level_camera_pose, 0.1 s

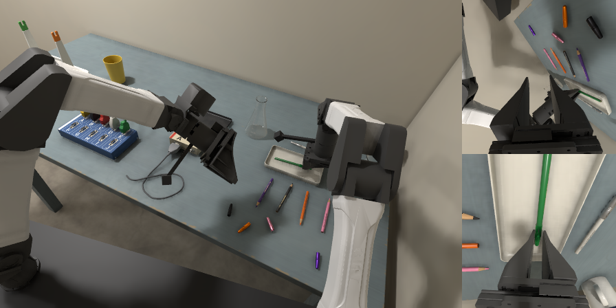R 278 618 548, 18 98 9, 35 -15 93, 13. L 31 502 389, 83 44 -33, -19 79 59, 32. Camera 636, 5 73 69, 100 -6 0
R569654387518598509535485593013 L508625347583544467481579559032

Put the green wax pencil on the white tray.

R570654388519598510535484592024
